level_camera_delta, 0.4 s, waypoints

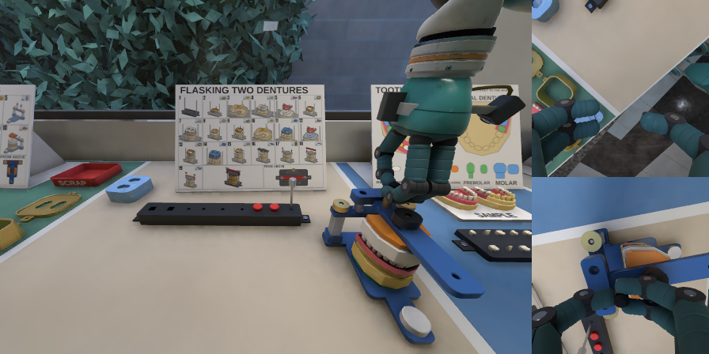R 180 141 213, 0 100 0, -14 0 -99, 1, tips 0 -12 129, 12 3 130, -12 8 130. L -356 30 129, 1 100 0, 67 -1 -74, 39, tips 0 28 129, 12 -28 130, -12 -28 130. Base. Head 0 28. Camera 1070, 0 47 88, 100 0 0

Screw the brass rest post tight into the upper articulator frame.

R500500500500531500500t500508495i500496497m500493496 L500500500500500500499t500500500i500500500m500500500 B500500500
